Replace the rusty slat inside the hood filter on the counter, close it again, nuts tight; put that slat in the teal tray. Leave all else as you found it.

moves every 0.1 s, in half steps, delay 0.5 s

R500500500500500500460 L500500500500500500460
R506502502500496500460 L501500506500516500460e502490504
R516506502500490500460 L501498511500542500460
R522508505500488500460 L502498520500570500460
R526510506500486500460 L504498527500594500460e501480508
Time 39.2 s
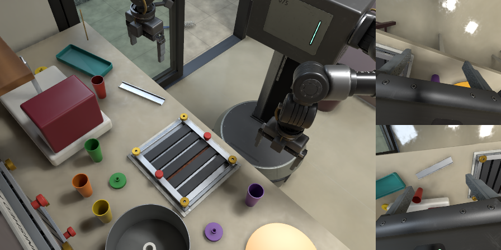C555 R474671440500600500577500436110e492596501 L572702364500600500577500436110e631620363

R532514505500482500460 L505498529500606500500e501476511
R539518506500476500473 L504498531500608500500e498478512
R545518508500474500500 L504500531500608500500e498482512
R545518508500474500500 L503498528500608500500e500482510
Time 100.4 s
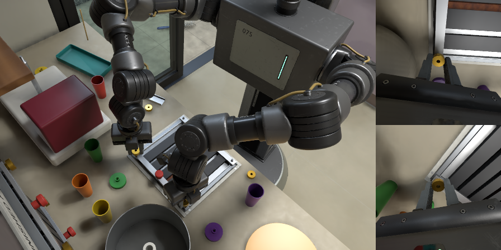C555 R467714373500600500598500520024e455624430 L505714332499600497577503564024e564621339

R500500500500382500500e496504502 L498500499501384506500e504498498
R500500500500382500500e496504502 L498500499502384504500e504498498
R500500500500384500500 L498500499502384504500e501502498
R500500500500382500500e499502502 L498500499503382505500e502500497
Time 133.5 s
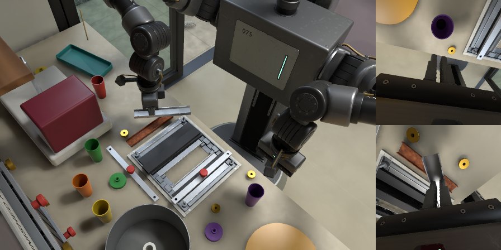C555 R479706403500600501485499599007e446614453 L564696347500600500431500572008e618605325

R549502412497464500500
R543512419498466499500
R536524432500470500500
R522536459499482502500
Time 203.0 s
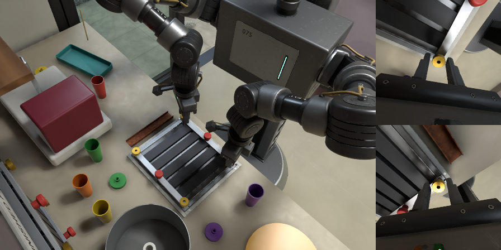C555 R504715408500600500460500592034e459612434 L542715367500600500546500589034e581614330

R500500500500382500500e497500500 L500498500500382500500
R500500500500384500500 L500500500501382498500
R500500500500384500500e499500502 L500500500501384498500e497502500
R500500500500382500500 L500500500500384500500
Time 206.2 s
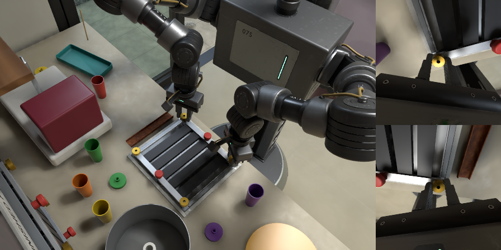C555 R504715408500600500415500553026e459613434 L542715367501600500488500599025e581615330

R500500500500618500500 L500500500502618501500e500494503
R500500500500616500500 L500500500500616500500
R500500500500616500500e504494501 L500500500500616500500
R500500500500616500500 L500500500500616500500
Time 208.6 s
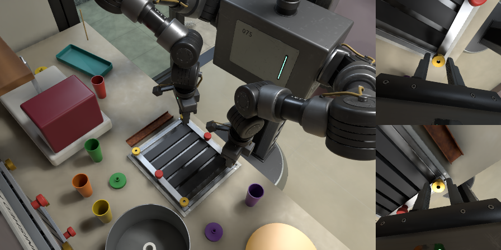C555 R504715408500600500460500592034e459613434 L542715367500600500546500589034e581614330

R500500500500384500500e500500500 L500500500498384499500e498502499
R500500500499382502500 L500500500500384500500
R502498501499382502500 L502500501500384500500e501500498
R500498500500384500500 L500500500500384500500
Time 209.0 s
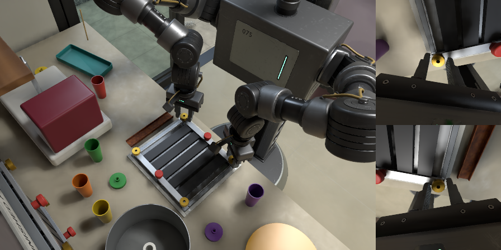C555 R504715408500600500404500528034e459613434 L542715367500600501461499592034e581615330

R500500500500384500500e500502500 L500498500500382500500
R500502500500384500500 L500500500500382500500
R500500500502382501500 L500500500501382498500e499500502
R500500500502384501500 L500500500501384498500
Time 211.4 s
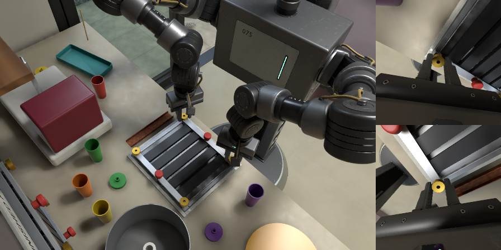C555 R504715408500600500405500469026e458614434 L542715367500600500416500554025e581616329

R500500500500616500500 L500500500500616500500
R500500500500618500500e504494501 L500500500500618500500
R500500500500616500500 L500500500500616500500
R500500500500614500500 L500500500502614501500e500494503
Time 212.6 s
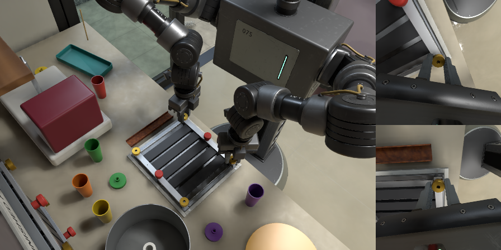C555 R504715408500600500568500574026e460612434 L542715367500600500600500494024e581613331

R500498500500384500500 L500498500500384500500e501500498
R500498500500384500500 L500500500500384500500
R499500502500384500500 L500500500500384500500
R500500500500382500500e501500498 L500500500500382500500e501502498
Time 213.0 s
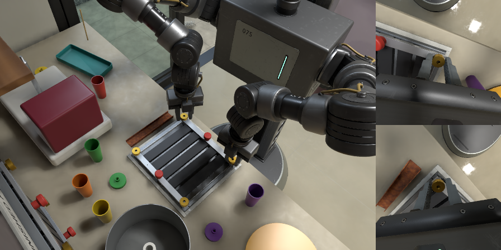C555 R504715408500600500597500525036e460612434 L542715367500600500580500440032e581613331

R500500500499384502500 L500500500500384500500
R502500501499386502500 L502500501500386500500
R502500501500384500500e500502500 L500500503500384500500e500502500
R498500499500384500500 L500500500500384500500
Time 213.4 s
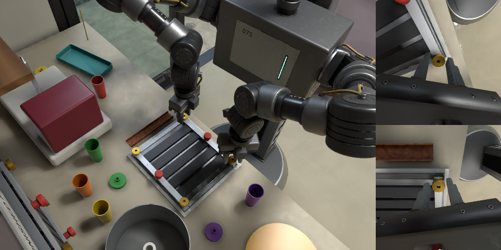C555 R504715408500600500546500589034e459612434 L542715367500600500598500520034e581614331

R500500500500384500500 L500500500500384500500
R500500500500384500500e500502500 L500500500500384500500e500500500
R500500500500382500500 L500500500500382500500
R500498500500384500500 L500498500501384498500
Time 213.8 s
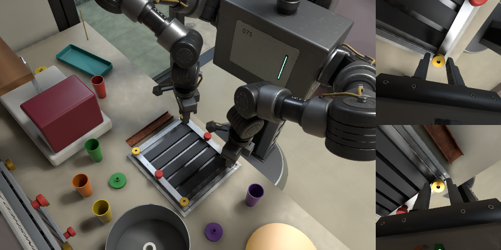C555 R504715408500600500460500592034e459613434 L542715367500600501546500589034e581615330

R502500501500386500500e500502500 L500500500501386498500e498502499
R500500500500384500500 L500500500498384499500
R500500500500384500500 L500500500498384499500
R500500500500382500500e499502502 L500500500500382500500e501502498
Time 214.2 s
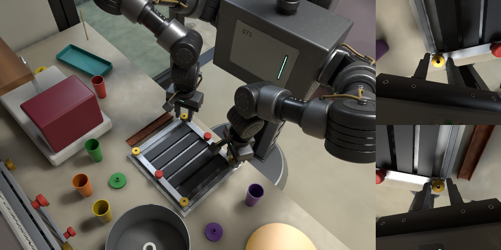C555 R504715408500600500404500528034e459613434 L542715367500600500461499592034e581615330

R499500502500384500500 L500500500500384500500
R500500500500382500500 L502500501500382500500
R500500500500384500500e498500499 L500500500500384500500e500502497
R500500500500384500500 L500500500501386498500
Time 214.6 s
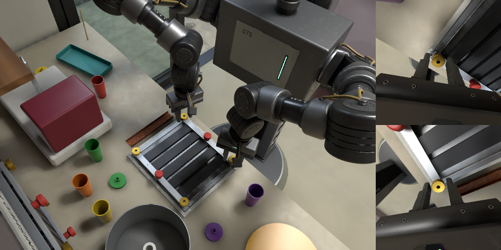C555 R504715408500600500417500444034e458614434 L542715367500600500404500529034e581616329

R502500501500384500500 L500500500501384498500
R502500501500384500500e500502500 L500500500500382500500e500502500
R500500500500392500500 L500500500500392500500
R500498500500432500500 L502498501500434500500
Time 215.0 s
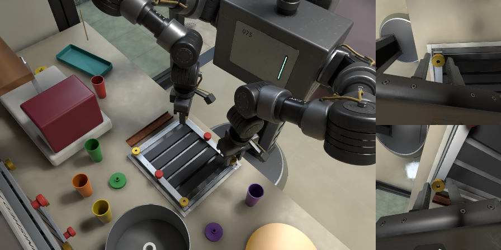C555 R504715408500600500492500400034e457615434 L542715367500600500417500444034e581617329

L502500501500476500500
R500500500500496500500 L500500500500496500500
hold
hold
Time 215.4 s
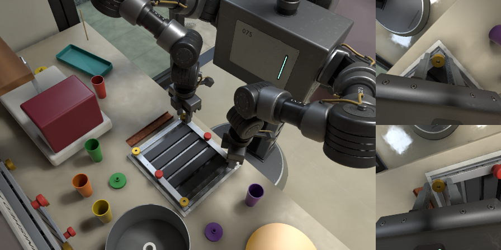C555 R504715408500600500571500430034e457615434 L542715367500600500490500400034e581617328

R500500500500550500484 L499500502500550500484
R500500500500598500500e504494498 L499500502500598500500e499496504
R500500500500616500500 L500500500500614500500
R500500500500618500500 L500498500500616500500
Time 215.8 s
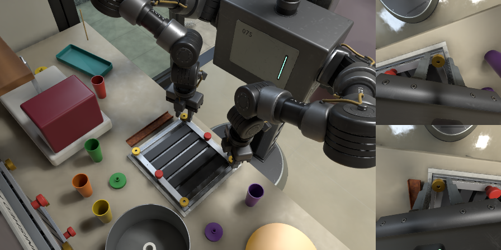C555 R504715408500600500589500455034e457615434 L542715367500600500520500402034e581618328

R502500501500616500500e503496500 L500500500500616500500e500494503
R502500501500614500500 L500500500500616500500
R500500500500616500500 L501500498500616500492
R500500500500616500500e503494500 L500500500502616501500e502494501
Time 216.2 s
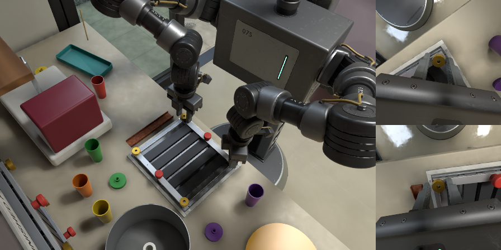C555 R504715408500600500567500426030e457615434 L542715367500600501485501401029e581617329

R500500500500618500500 L500500500502618501500
R500500500500618500500 L500500500499618502500
R500500500500616500500e502496501 L500500500499616502500
R500500500500616500500 L500500500502616501500
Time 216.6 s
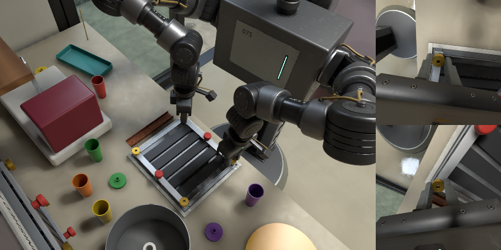C555 R504715408500600500486500401024e458615434 L542715367500600500414501449026e581616329

R500500500500616500500 L498500499502616501500e503494502
R500500500500618500500e504494501 L498500499502618501500
R500500500500618500500 L498500499500618503500
R500500500500616500500 L498500499502616501500
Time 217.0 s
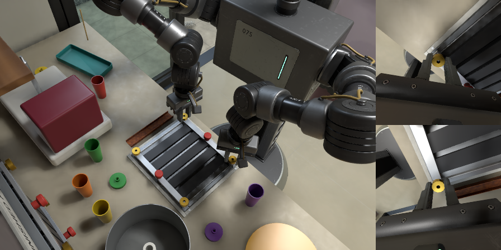C555 R504715408500600500415500448024e458614434 L542715367501600500406500534026e581616329

R500500500500616500500e502494501 L499500502502614501500
R500500500500616500500 L499498502502614501500e500494503
R500500500500616500500 L499498502502618501500
R500500500500616500500 L499500502500618500500
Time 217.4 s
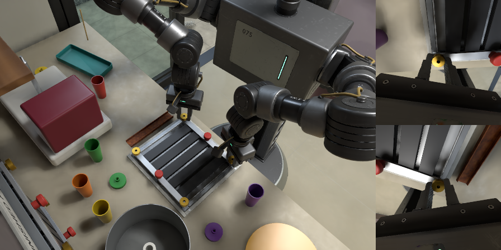C555 R504715408500600500406500533024e459613434 L542715367501600500467500594026e581615330

R500500500500618500500e502496501 L499500502500618500500e500496503
R500500500500618500500 L499500502502618501500
R500500500500616500500 L499500502502616501500e502494501
R500500500500616500500 L499498502502616501500
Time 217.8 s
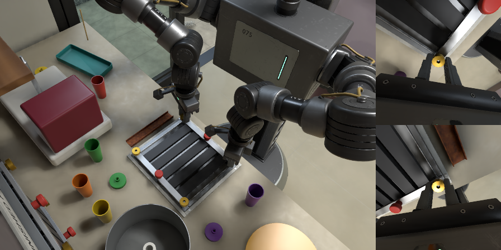C555 R504715408500600500465500594024e459612434 L542715367500600500551500586026e581614330

R500500500500616500500e504494501 L499498502500616500500
R500500500500602500510 L500498503500602500510
R500498500500518500500 L502498501500518500508
R500498500500430500500 L500498500500430500500e501498498
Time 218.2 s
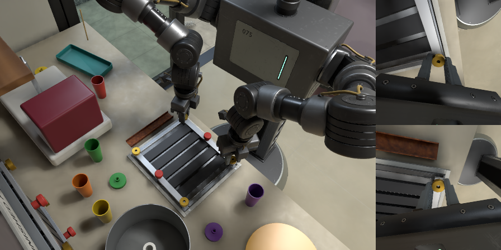C555 R504715408500600500551500586024e459612434 L542715367500600500599500515026e581614331

R499500502500388500500 L500498500500388500500
R500500500499380502500e500500500 L500500500500380500500
R500500500500382500500 L500500500500382500500
R502498501500384500500 L500498500500384500500e501500498
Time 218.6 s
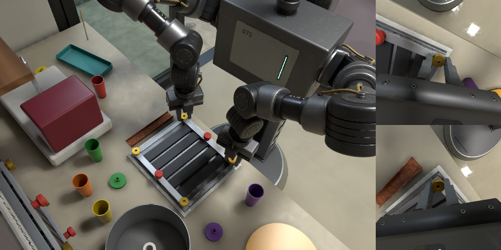C555 R504716408500600500598500520025e460611434 L542715367500600500577500437026e581613331

R502498501500384500500 L502500501500384500500
R500500500500382500500e501500498 L502500501500382500500
R498500499500382500500 L500500500500382500500
R500500500499382502500 L500500500500380500500e500500500
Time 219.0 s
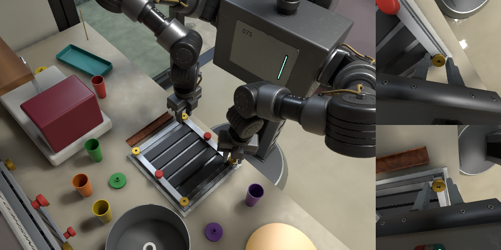C555 R504715408500600500563500578034e459612434 L542715367500600500600500500034e581614331

R502500501499380502500 L500500500500380500500
R499500502500380500500e500500500 L500500500500382500500
R500500500500382500500 L500500500500382500500
R500500500500382500500 L500500500501380498500e500500500
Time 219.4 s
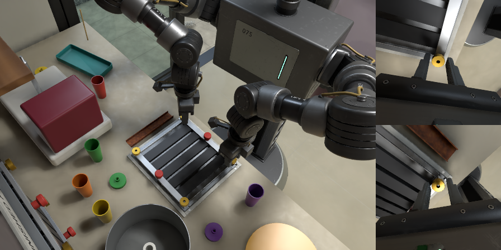C555 R504715408500600500479500598034e459612434 L542715367500600500563500578034e581614330

R500500500500382500500 L500500500501382498500
R500498500500380500500e499502502 L500498500498382499500
R500500500500380500500 L500498500498380499500
R500500500500382500500e500502500 L500500500500380500500e500502500
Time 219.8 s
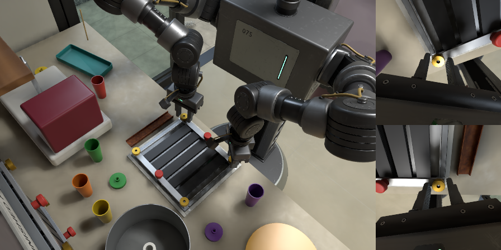C555 R504715408500600500411500545034e459613434 L542715367500600500479499598034e581615330

R500500500500382500500 L500500500500382500500
R500500500500380500500 L500500500500382500500
R500500500500380500500e500502500 L500500500500380500500e501502498
R500500500500382500500 L500500500501382498500
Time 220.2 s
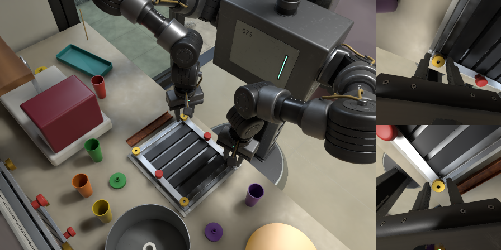C555 R504715408500600500409500458034e458614434 L542715367500600500410500544034e581616329

R502500501500382500500 L502500501501382498500
R502500501500398500478e500500500 L502500501500398500478e498502499
R500500500500482500500 L500500500500482500500
R500500500500570500500 L500500500500570500500
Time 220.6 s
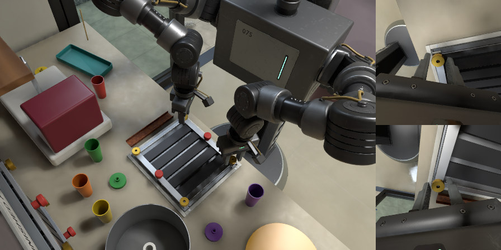C555 R504715408500600500477500403034e457615434 L542715367500600500410500457034e581617329

R500500500500610500500 L500500500500610500500e499496504
R500500500500618500500 L500500500500618500500
R500500500500620500500e506492499 L500500500500620500500
R500500500500618500500 L500500500500618500500
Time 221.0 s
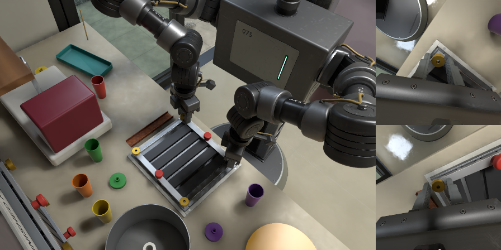C555 R504715408500600500557500418034e457615434 L542715367500600500472500404034e581617329

R500500500500616500500 L500500500500618500500e499496502
R500500500500620500500 L500500500502618501500
R500500500500620500500e503496500 L500500500502618501500e502494501
R500500500500618500500 L500500500502620501500
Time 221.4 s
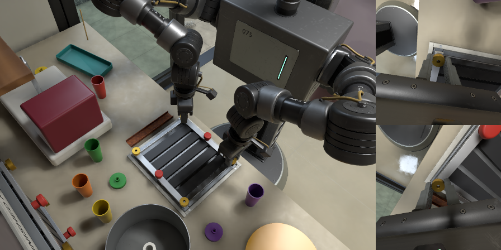C555 R504715408500600500493500400026e457615434 L542715367500600500418500443024e581617329

R500500500500618500500e502496501 L500500500502618501500
R500500500500618500500 L500500500502618501500
R500500500500620500500e502494501 L500500500502620501500e502496501
R500500500500620500500 L500500500502618501500
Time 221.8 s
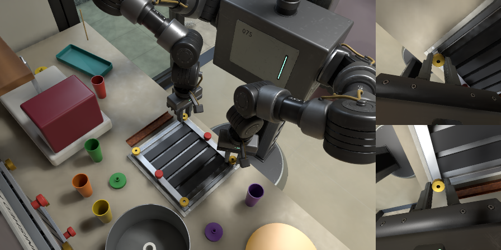C555 R504715408500600500418500443026e458614434 L542715367501600500404500528024e581616329

R500500500500620500500 L500500500502620501500
R500500500500620500500e502496501 L500500500502620501500e504496501
R500500500500618500500 L500500500502618501500
R500500500500618500500 L499500502502620501500
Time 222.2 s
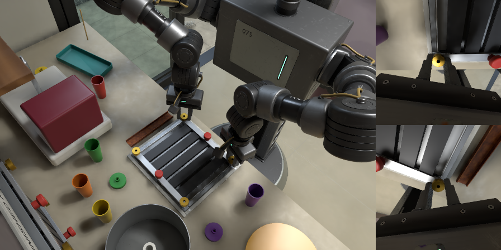C555 R504715408500600500404500529026e459613434 L542715367501600500462500593024e581615330

R500500500500620500500e503494502 L499500502502620501500e502496501
R500500500500616500500 L499500502500614500500
R500500500500586500500 L500500500500586500500
R500500500500490500500 L500500500500492500500
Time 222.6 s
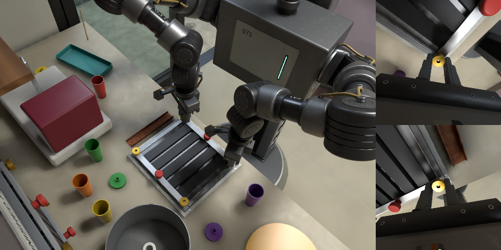C555 R504715408500600500463500593026e459613434 L542715367500600500549500587024e581614330

hold
hold
hold
hold
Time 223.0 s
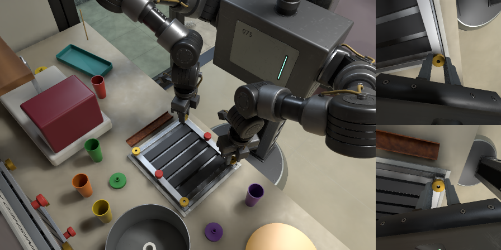C555 R504715408500600500548500588025e460612434 L542715367500600500598500519024e581613331

R500500500500538500500e504494501
R500500500500576500500
R502500501500590500500
R500500500500492500500 L500500500500500500500
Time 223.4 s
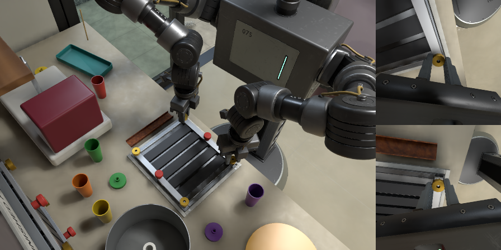C555 R504715408500600500545500589024e459612434 L542715367500600500598500521024e581614331

Re500498500
hold
hold
hold
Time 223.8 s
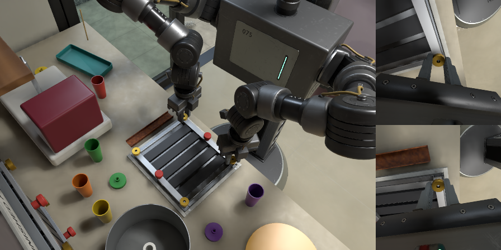C555 R504715408500600500573500568024e460612434 L542715367500600500598500521024e581614331

R500498500500498500512 L500498500500500500512
hold
hold
hold
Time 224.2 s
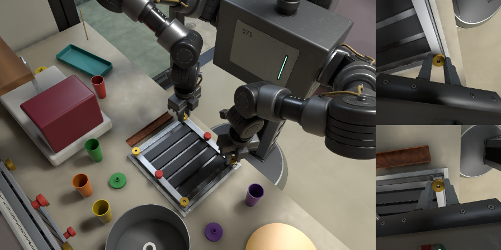C555 R504715408500600500565500576024e460612434 L542715367500600500598500521024e581614330

hold
hold
hold
hold
R500482500 L500478500
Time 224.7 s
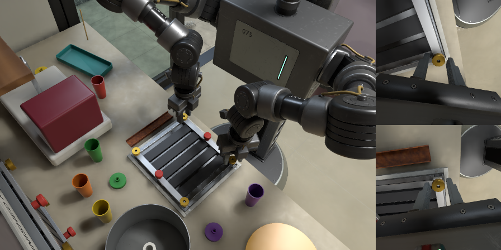C555 R504715408500600500565500576036e460612434 L542715367500600500598500521036e581614331

R497468500500496500464 L504456498500494500500
R485466496500482500500 L516446490500466500500
R475472490500466500500 L529450479500436500500
R461478482500452500500 L536462470500416500500e561474490
R452486480500442500500 L539474467500410500500e560482489
R445496480500436500500 L540478465500406500500e560488489
